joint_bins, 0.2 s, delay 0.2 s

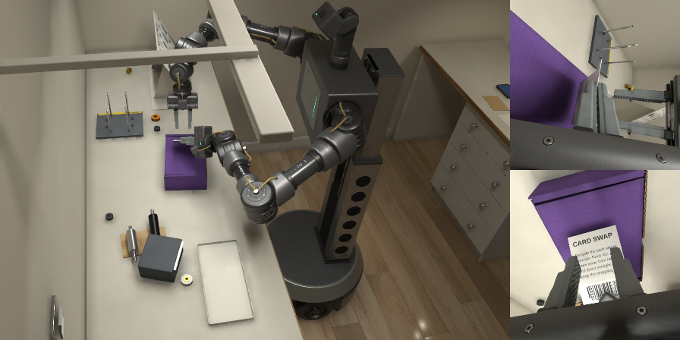R joints 103 14 -100 81 -70 19 72, 588 -57 165, 1 28 -96, -100 3 0, 36. L joints 72 35 -86 118 -20 -44 -25, 588 28 161, 69 -60 -40, -2 -57 82, 0. Torso joints 704. Base. Camera 611 1418 1341, -15 -71 -69, -99 14 7

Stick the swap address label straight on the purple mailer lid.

122 126 127 127 132 123 128 84 120 130 127 125 138 130 115 0 128 128 128 128
